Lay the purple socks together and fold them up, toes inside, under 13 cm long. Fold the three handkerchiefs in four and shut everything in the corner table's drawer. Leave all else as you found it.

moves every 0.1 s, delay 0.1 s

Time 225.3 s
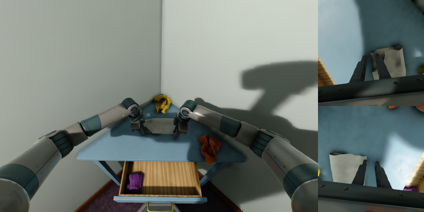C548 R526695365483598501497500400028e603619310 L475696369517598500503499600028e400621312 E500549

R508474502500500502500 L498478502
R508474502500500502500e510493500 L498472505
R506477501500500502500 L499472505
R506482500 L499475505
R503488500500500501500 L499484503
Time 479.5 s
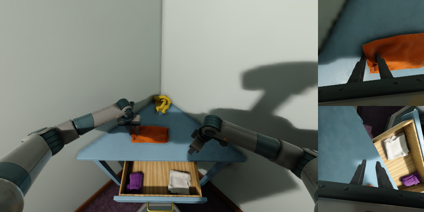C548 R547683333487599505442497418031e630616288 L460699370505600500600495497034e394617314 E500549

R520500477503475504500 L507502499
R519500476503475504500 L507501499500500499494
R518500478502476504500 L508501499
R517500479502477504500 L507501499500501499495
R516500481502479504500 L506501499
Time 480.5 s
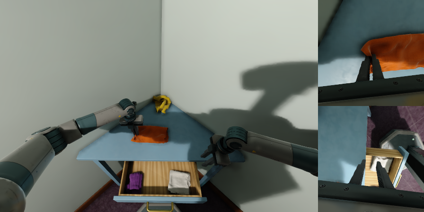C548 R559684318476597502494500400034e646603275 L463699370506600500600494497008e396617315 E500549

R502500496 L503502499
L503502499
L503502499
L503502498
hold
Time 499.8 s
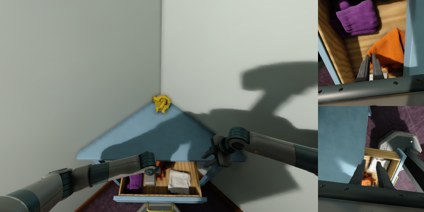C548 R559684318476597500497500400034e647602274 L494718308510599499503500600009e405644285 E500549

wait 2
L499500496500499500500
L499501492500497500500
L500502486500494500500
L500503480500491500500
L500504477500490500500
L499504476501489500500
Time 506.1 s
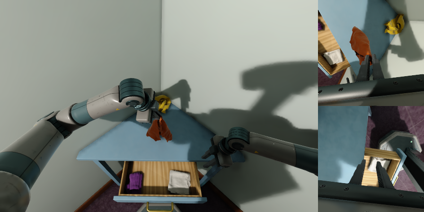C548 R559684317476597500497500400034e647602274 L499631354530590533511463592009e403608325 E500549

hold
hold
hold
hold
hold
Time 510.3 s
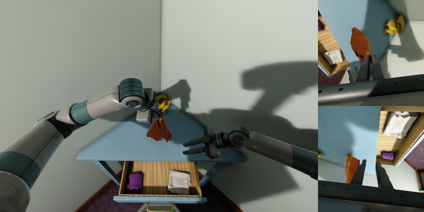C548 R529669331425565512483500401031e644609270 L499631354530590533511463592009e403608325 E500549

R465481515504505521500
R469484513504504518500
R474486512504504515500
R480490509503503512500
R485493506502502509500
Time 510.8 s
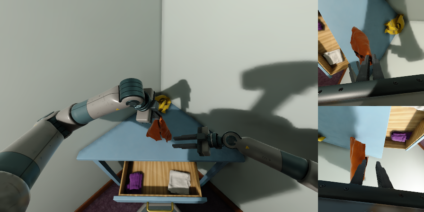C548 R517663337412543520478500402031e638617268 L499631354530590533511463592009e403608325 E500549

hold
R495497500
hold
hold
hold
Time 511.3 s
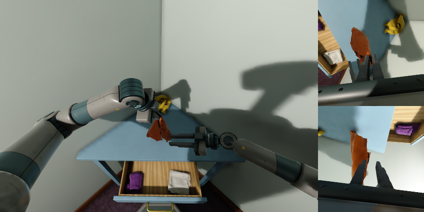C548 R514662339410537522477500403031e637620268 L499631354530590533511463592009e403608325 E500549

hold
hold
R498499499
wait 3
R496502499
R492505499500500500503
R487511499
R483514499
R483515500
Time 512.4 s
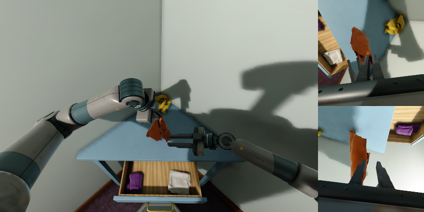C548 R512664339410537522477500403034e634622269 L499631354530590533511463592009e403608325 E500549

R483513500
R488510502
R491506504
R495503507
R496502508
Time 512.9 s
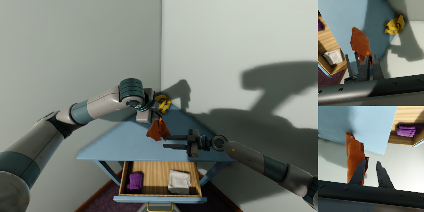C548 R507669340410537522477500403034e630626270 L499631354530590533511463592009e403608325 E500549

R497501509
R498500507
R498499505
R499499502
hold
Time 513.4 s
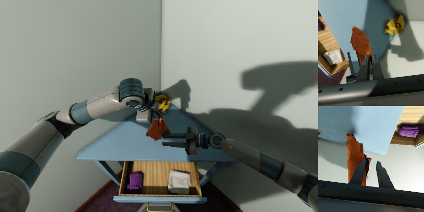C548 R506669343410537522477500403034e628627272 L499631354530590533511463592009e403608325 E500549

hold
hold
hold
R497500499
R494501499500500500497
R489503499
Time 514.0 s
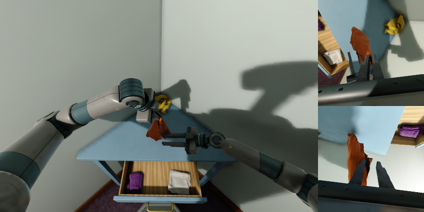C548 R506669343410537522477500403033e628627272 L499631354530590533511463592009e403608325 E500549

R485505500
R483506500
R482507500
R485506499
R488504499
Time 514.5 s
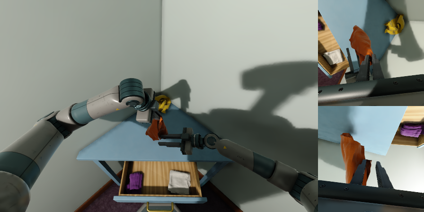C548 R500672343410537522477500403031e624630274 L499631354530590533511463592009e403608325 E500549

R492502499
R496501499
R498500499
hold
hold
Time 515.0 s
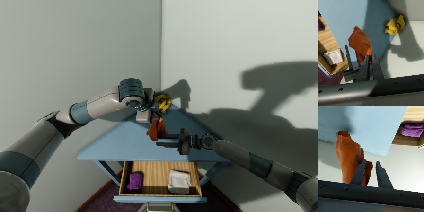C548 R498673344410537522477500403031e622631275 L499631354530590533511463592009e403608325 E500549

hold
hold
hold
hold
hold
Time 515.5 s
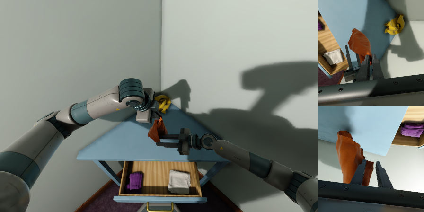C548 R498673344410537522477500403031e622631275 L499631354530590533511463592009e403608325 E500549

hold
hold
hold
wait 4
R498499498501500500495
R496499498501500500489
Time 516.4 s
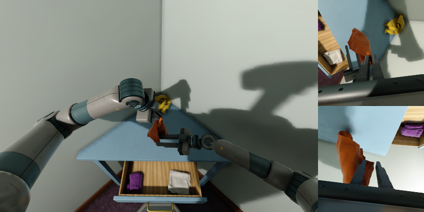C548 R498673344410537522477500403031e622631275 L499631354530590533511463592009e403608325 E500549

R495499497
R494499497500500500481
R495499496
R495499496500500500476
hold
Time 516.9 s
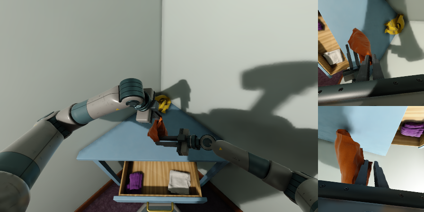C548 R496673343410537522477500403004e621631275 L499631354530590533511463592009e403608325 E500549

R497500497
hold
hold
hold
R499499499500500500495
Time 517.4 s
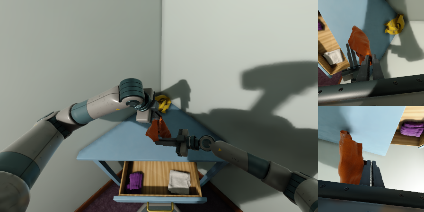C548 R496673342410537522477500403004e621631275 L499631354530590533511463592009e403608325 E500549

hold
R499499498
hold
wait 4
R501498499500500499500
R505495498500500498500
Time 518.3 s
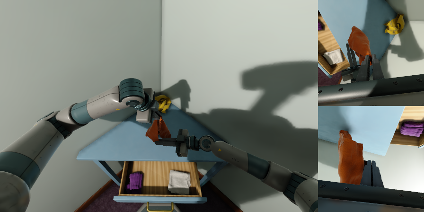C548 R495673342410537522477500403001e621631275 L499631354530590533511463592009e403608325 E500549

R510491497499499497500
R515487496499498496500e516483508
R517486495499497495500
R516486495499497495500
R511490496
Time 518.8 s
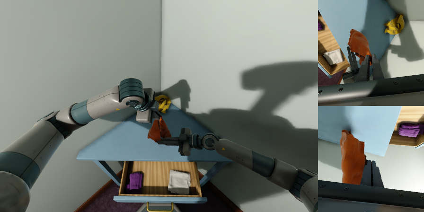C548 R500669341411541520478500402001e627626277 L499631354530590533511463592009e403608325 E500549

R506493497
hold
hold
hold
hold
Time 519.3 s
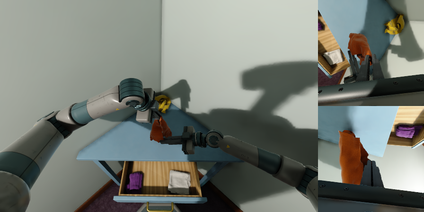C548 R502667340412543518480500402001e628624277 L499631354530590533511463592009e403608325 E500549

hold
hold
hold
hold
hold
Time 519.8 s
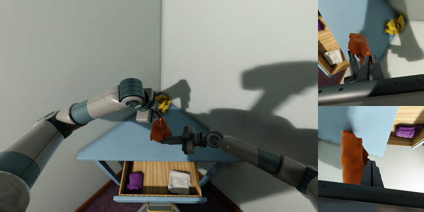C548 R502667340412543518480500402001e628624277 L499631354530590533511463592009e403608325 E500549

hold
hold
hold
hold
hold
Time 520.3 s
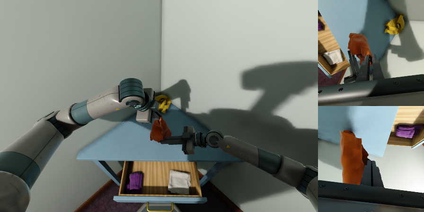C548 R502667340412543518480500402001e628624277 L499631354530590533511463592009e403608325 E500549

hold
Re495507496
Re491515488
R499499499e486522481
Re482525478
Re479527476
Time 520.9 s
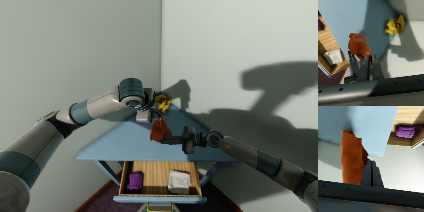C548 R502667340412543518480500402001e625629272 L499631354530590533511463592009e403608325 E500549

Re477527476
Re476526477
hold
Re488511490
hold
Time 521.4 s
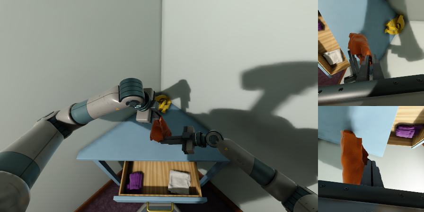C548 R502667340412543518480500402001e618637264 L499631354530590533511463592009e404608325 E500549

hold
hold
hold
R504496500501500497500 L496501498499500498500
R509492501501499495500 L492502497498500496500
R517485502502498490500 L486505496496501492500
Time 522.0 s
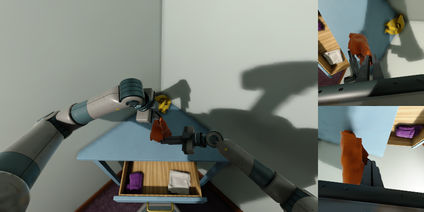C548 R503667340412544518480500402001e618637264 L499632354531590532510463592009e402608324 E500549

R522479503503497487500 L480508494495501489500
R527474505504496483500 L476511493493502485500
R528471505505496481500 L474514492492501483500
R525470506505496480500 L475515492492501482500
R519470506505497481500 L478515492493500482500
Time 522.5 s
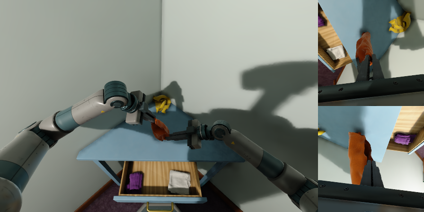C548 R512659342422560517485508402001e626628273 L491636352545586524506470595009e385612311 E500549

R511471507505497482500 L483515492493500483500
R505472507506498483500 L487516493494499483500
R500472507507498483500 L490518493494499484500
R496472507507499484500 L491519493494499484500
R494471508507499484500 L492520493494498484500
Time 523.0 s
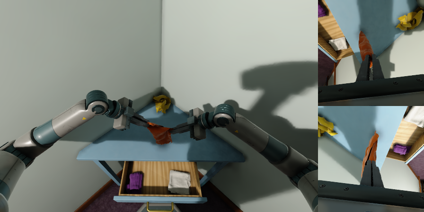C548 R516648345437575520491519402001e624622287 L485642350564575517500478598009e372617295 E500549

R494471508508500485500 L493520493494498483500
R493472508508500486500 L495520493495497483500
R492474507508500487500 L497519493495497484500
R491475507508499487500 L500518493494497484500
R489475506508499488500 L503517494494496484500
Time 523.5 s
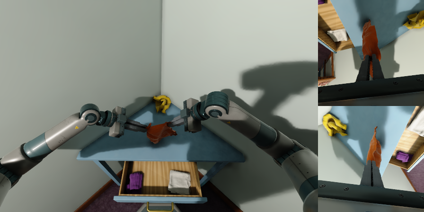C548 R513638349453584528496530405001e615617303 L483650348578561513494487599009e368621281 E500549

R488476506508499488500 L506516494493496484500
R486477505507499489500 L509514494493495485500
R486480504506499491500 L510512494494496487500
R487484503505499493500e478484526 L508510496496497489510
R490489502504500496500e485487518 L506507497498498491505
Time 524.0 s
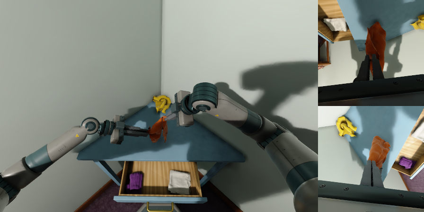C548 R508629351465587535503538408001e603612316 L486656346588545513487498599011e370627273 E500549

R493493501503500498500e491490512 L504505498499499493511
R494496499502500499500e494492509 L502503499
R495497499502500499500e497492508 L500502498501500497518
R496497499e497492507 L491500496
R497498499 L481500494
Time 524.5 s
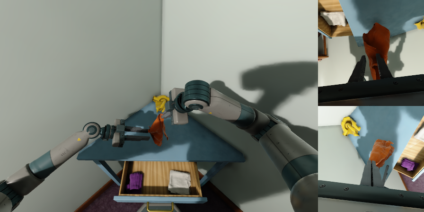C548 R505627352468587538504542409001e601608321 L487658345592538513486500599033e372630269 E500549

R498498499 L473499493500500500500
R498499498 L471499492
L479498494
R500499499 L488499496
hold
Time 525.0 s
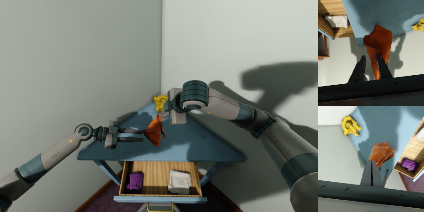C548 R504627352469587539504542409001e600607322 L478658343592538513486500599033e366627265 E500549

hold
hold
hold
hold
hold
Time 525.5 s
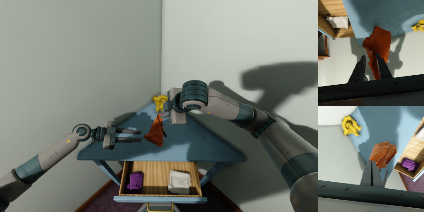C548 R504626352469587539504542409001e600607322 L477658343592538513486500599033e366626265 E500549

R502499498
L502499499
hold
hold
hold
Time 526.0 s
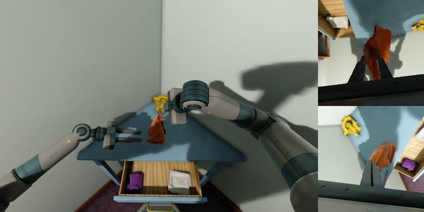C548 R504626352469587539504542409001e600607321 L477658343592538513486500599033e366627265 E500549

hold
hold
hold
hold
hold
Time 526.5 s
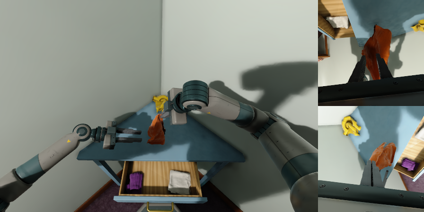C548 R504626351469587539504542409001e600607321 L477658343592538513486500599033e366627265 E500549

hold
hold
R501499499
hold
hold
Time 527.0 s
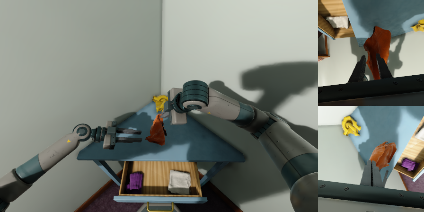C548 R504626352469587539504542409001e600607321 L477658343592538513486500599033e366627265 E500549

hold
hold
hold
hold
hold
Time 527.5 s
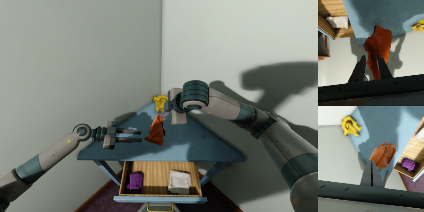C548 R504626352469587539504542409001e600607321 L477658343592538513486500599033e366627265 E500549

hold
hold
hold
hold
hold
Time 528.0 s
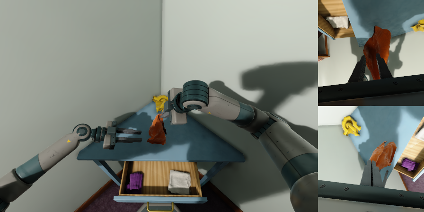C548 R504626352469587539504542409001e600607321 L477658343592538513486500599033e366627265 E500549

hold
hold
hold
hold
hold
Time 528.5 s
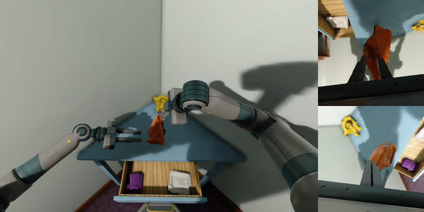C548 R504626352469587539504542409001e600607321 L477658343592538513486500599033e366627265 E500549

hold
hold
hold
hold
hold
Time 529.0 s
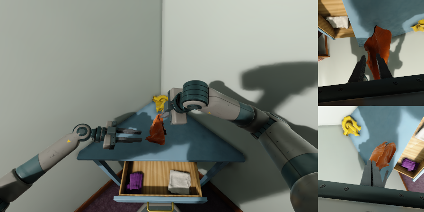C548 R504626352469587539504542409001e600607321 L477658343592538513486500599033e366627265 E500549

hold
hold
hold
hold
hold
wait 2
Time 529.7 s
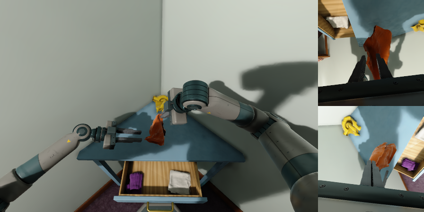C548 R504626352469587539504542409001e600607321 L477658343592538513486500599033e366627265 E500549

hold
hold
hold
hold
hold
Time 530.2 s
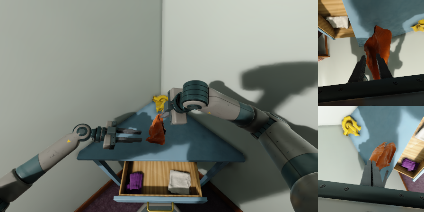C548 R504626352469587539504542409001e600607321 L477658343592538513486500599033e366627265 E500549

hold
hold
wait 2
L502501496
L503504492500501500500
L504507488500502500500
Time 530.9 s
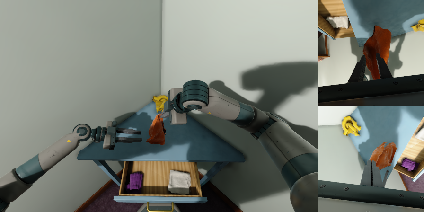C548 R504626352469587539504542409001e600607321 L477658343592538513486500599033e366627264 E500549

L505509485500503500500
L505509485
L505507486500502500500
L504504491
hold
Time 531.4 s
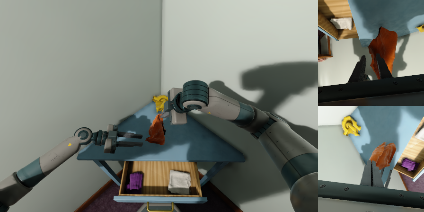C548 R504626352469587539504542409001e600607321 L479662338592537510489501599033e367628262 E500549

hold
hold
hold
hold
L503500500500500500503
L506501502
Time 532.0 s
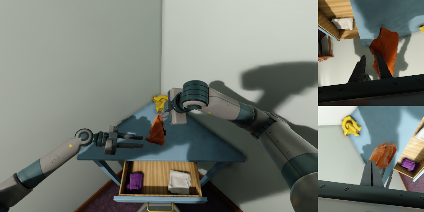C548 R504626352469587539504542409001e600607321 L479662337592537510489501599036e367628262 E500549

L510502504
L512503505
L514504504
L515505503
L516505501
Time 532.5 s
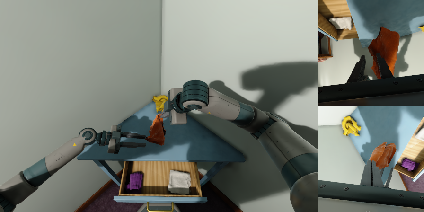C548 R504626352469587539504542409001e600607321 L483664339592537510489501599036e370630265 E500549

L516505501500500500497
L514505500500500500497
L511504500
hold
L504501500
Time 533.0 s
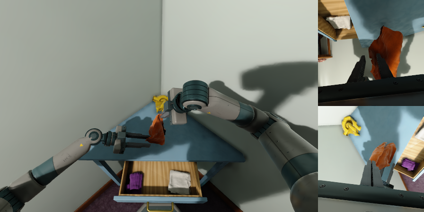C548 R504626352469587539504542409001e600607321 L488666339592537510489501599036e374633266 E500549

hold
L501500499501500500495
hold
L501499499500500500488
hold
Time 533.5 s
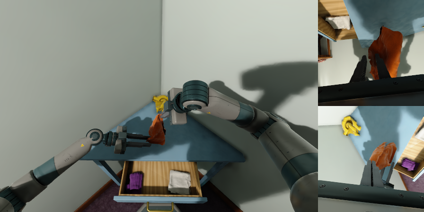C548 R504626352469587539504542409001e600607321 L489666340592537510489500599016e374633266 E500549

L501499499500500501492
hold
L501499499500500500497
L501499499500500500500
hold
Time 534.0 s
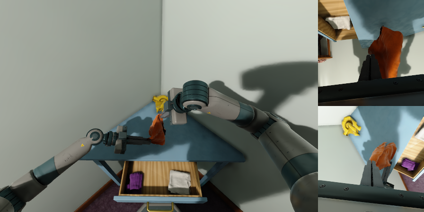C548 R504626352469587539504542409001e600607321 L489666340592538510489501599002e374633267 E500549

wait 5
L500499499
L497496500501500502500
L494493502501501504500
L490488504502502508500
L488485505503502510500
L488484506503502510500
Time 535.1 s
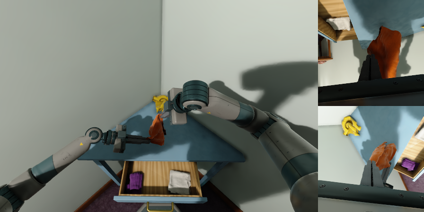C548 R504626352469587539504542409001e600607321 L487664341590542509490499600002e371630270 E500549

L489487504502502509500
L493491503
L496495501
hold
hold
